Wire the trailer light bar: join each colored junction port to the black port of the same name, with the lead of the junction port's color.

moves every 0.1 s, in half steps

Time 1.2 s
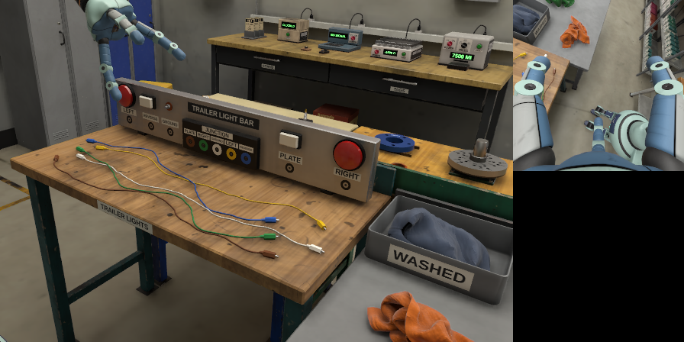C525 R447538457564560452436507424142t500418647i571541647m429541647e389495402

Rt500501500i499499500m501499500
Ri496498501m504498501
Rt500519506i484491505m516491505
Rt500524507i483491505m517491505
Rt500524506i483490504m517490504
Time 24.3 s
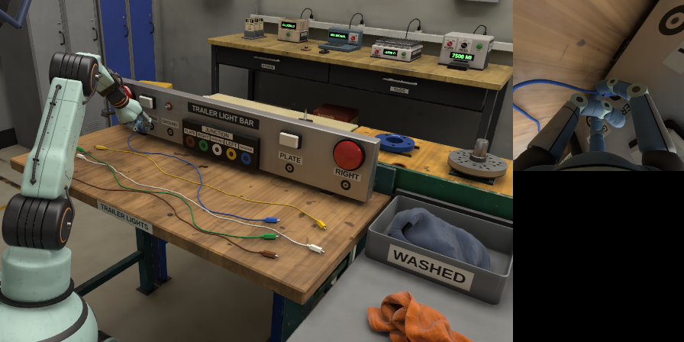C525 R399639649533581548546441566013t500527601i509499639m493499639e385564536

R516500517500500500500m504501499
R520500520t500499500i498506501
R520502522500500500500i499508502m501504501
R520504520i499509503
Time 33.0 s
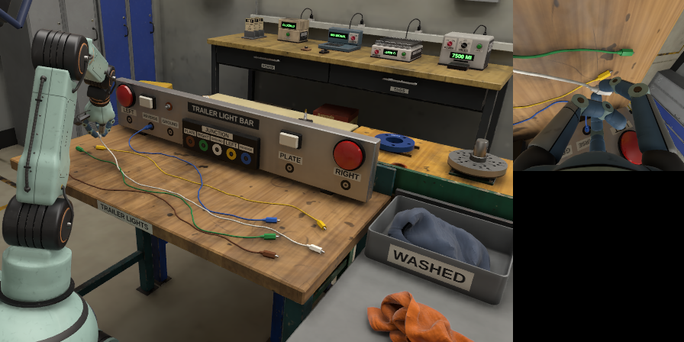C525 R372632614482590539462457582019t500528599i511503642m488503642e389547508

R565492533503558501500
R575492526502560499500
R583492520501560497500
R592492514502560499500
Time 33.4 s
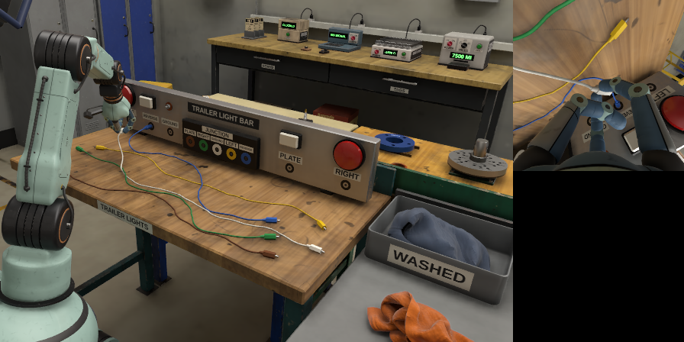C525 R389631620500590544501456590019t500528599i512503642m488503642e390547510

R601492510502560499500
R604492507501558497500
R600494509499556498500
R586496521500548500500
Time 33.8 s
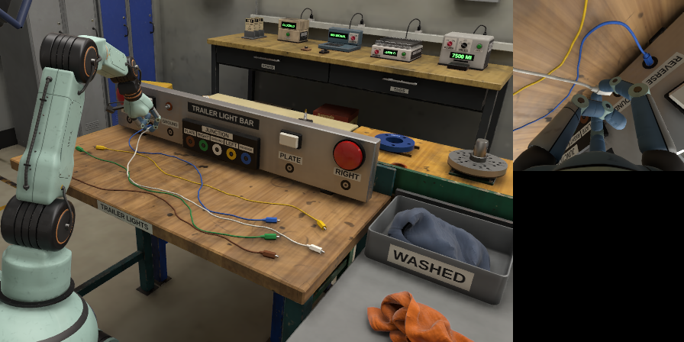C525 R411629622518590540538456581019t500528599i512503642m488503642e392549513

R566498532502538499500
R545500533501524497500
R526500526499514498500
R513500514
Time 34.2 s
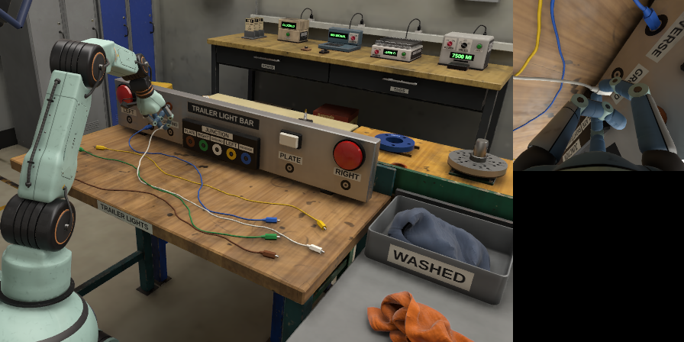C525 R420629628525590537551456574019t500528599i512503642m488503642e394554521

R502500505502502499500
hold
hold
R500500500
hold
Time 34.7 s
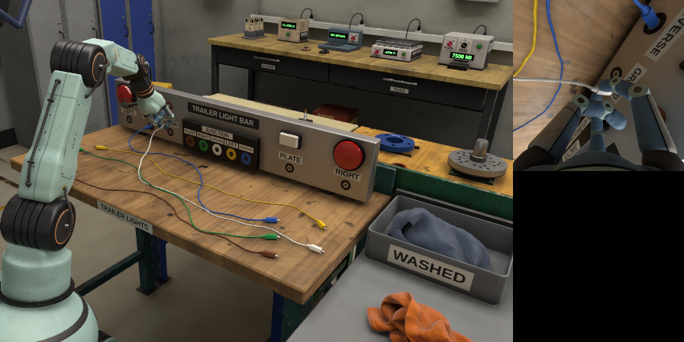C525 R421629629525589537551455573019t500528599i512503642m488503642e394554521

hold
R498512505
R495524513500502500500
R492534521
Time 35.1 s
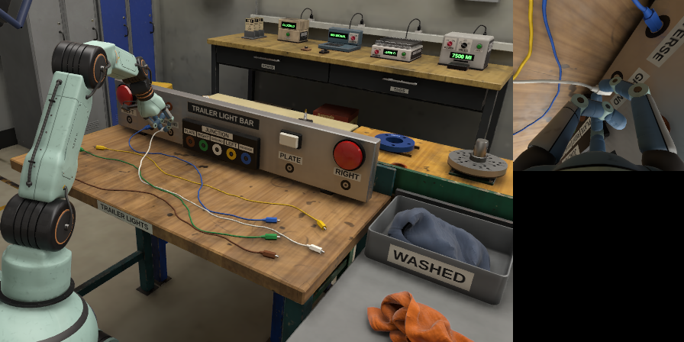C525 R420632630526589537551455573019t500528599i512503642m488503642e394555523

R490534522500502500500
R492528517
R495518509
R500510504
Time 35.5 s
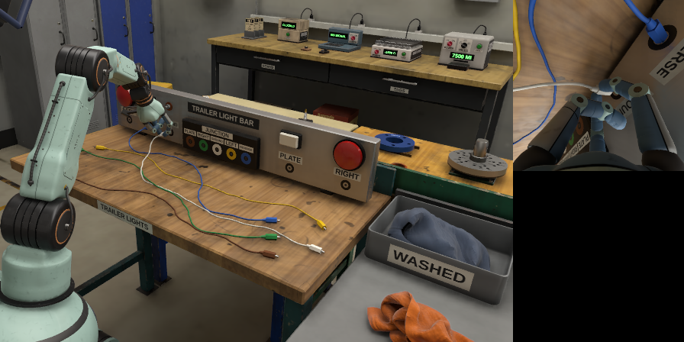C525 R418637634526589537552455573019t500528599i512503642m488503642e394558527

R502502505
R502500505
R504500505
R505500507
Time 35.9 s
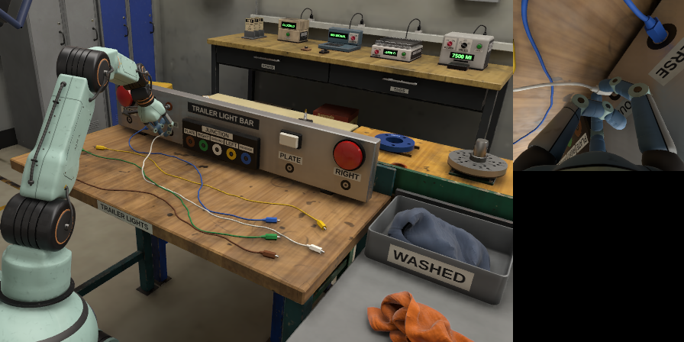C525 R419637635526589537552455573019t500528599i512503642m488503642e394559528

R505500507
R506500508503500497500
R508500509508500494500
R510500513514500492500
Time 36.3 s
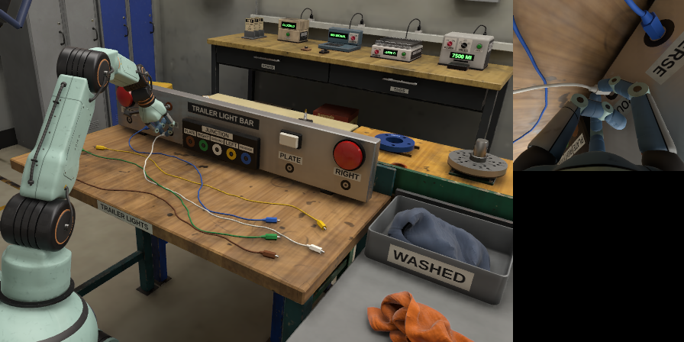C525 R420637636528587540550451571018t500528599i512500641m488501641e394559529

R514498518515500489500
R515498520513500490500
R513500519512500493500
R508500514
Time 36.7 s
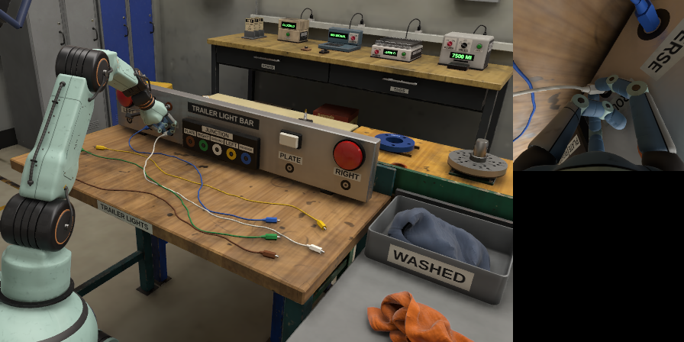C525 R422637639533581547547442566019t500528599i512496640m488498640e394558528

hold
hold
Ri486506495
Rt500500501
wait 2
R499500498
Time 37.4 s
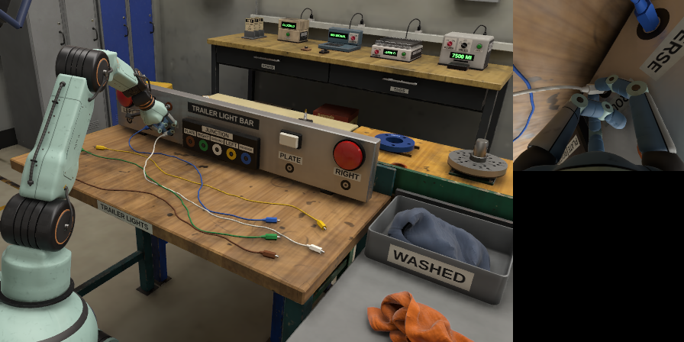C525 R423637639534581548547442566019t500528600i512496640m488498640e394558528

R495500493
R495498493
hold
hold
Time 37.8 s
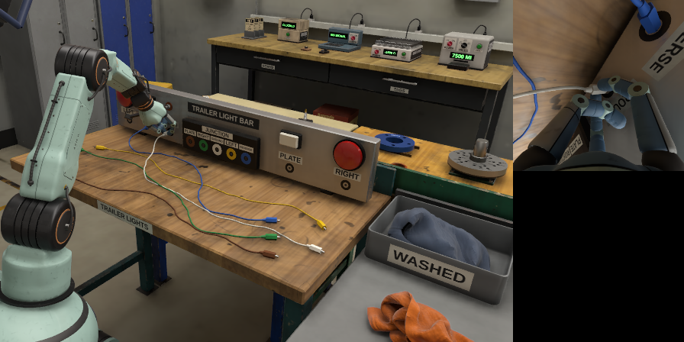C525 R422637638534581548547441566019t500528600i512500641m489502642e394557527

hold
Ri506504499m494504499
Ri506505499
Ri506505499m494505499
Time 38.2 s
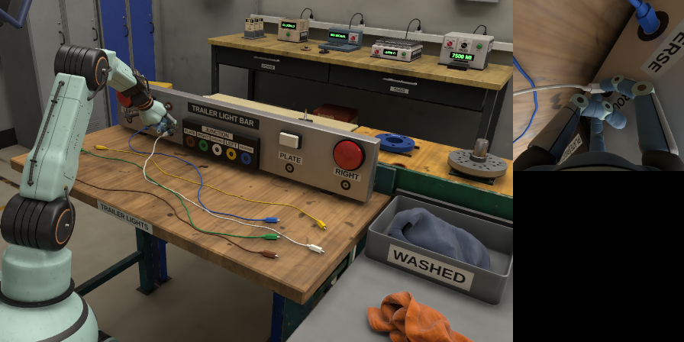C525 R422637638534581548547441566022t500528600i515502640m486504640e393557527

R500502500t500500501i508506501m492506501
Rt500500502i504506504m495505504
Ri499504503m500503503
Ri496501502m503501502
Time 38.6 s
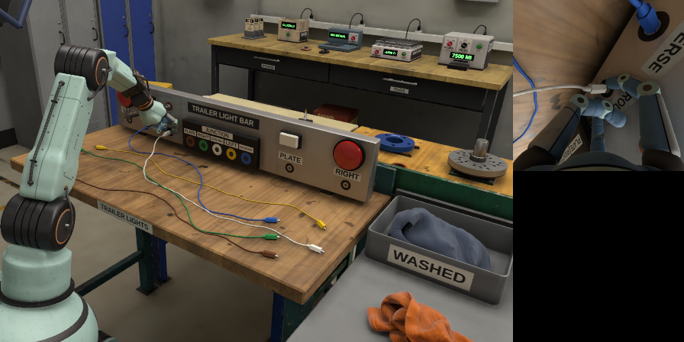C525 R422637638534581548547441566032t500528602i520509643m480510644e393557527

Rt500500498i497501502m503500502
Ri499501503m501501503
hold
hold
hold
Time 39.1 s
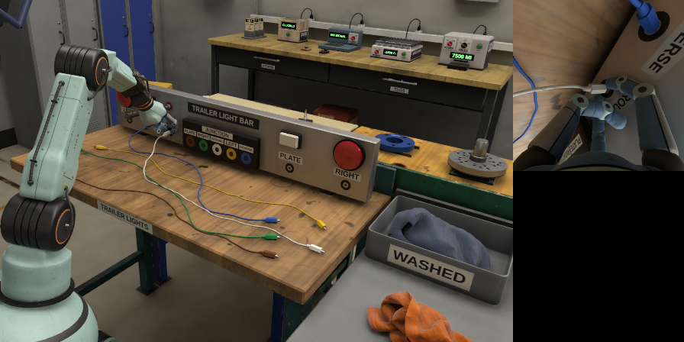C525 R422637638534581548547441566031t500528600i518510646m482511647e393557527

R493504490t500499500
R486510478
R483512472500498500500
R487510475
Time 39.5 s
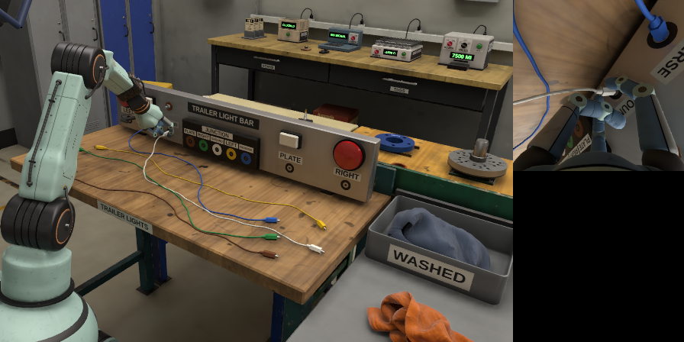C525 R419639634534581548546441566030t500527600i518510646m482511647e393555524

R491506484t500501500
Rt500501501
Rt500501502
hold
Ri498499500m501499500
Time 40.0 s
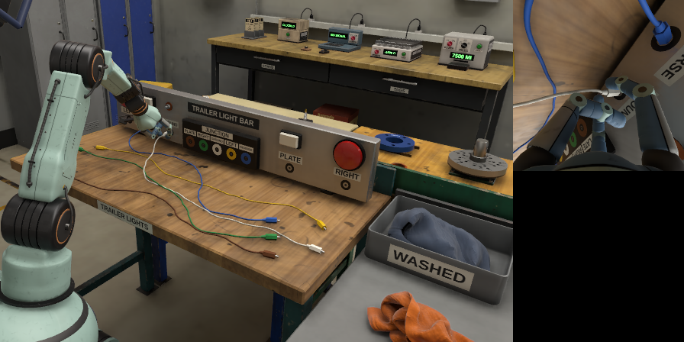C525 R418640632533581548546441566031t500528602i518510646m482511647e393555523

Rt500500501i496498499m503498499
Rt500500499
Rt500500499i497498498m503498498
Ri497498498m503498498
